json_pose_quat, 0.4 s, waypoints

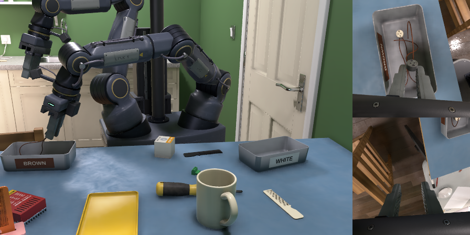R 93 -457 1123, 4 -33 -94, 91 -37 17, 32. L 301 -397 991, -18 -34 -92, -87 50 -1, 15. Base. Camera 1216 -346 1304, -90 31 -30, 32 95 0
{"right": {"position": [0.093, -0.457, 1.123], "rotation": [0.153, 0.825, 0.538, -0.076], "gripper": 0.032}, "left": {"position": [0.301, -0.397, 0.991], "rotation": [0.168, 0.491, -0.848, 0.103], "gripper": 0.015}, "base": [0.000, 0.000, 0.000]}

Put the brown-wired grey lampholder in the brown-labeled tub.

{"right": {"rotation": [0.153, 0.826, 0.538, -0.075]}, "left": {"position": [0.306, -0.393, 0.929], "rotation": [0.166, 0.492, -0.849, 0.096], "gripper": 0.000}}
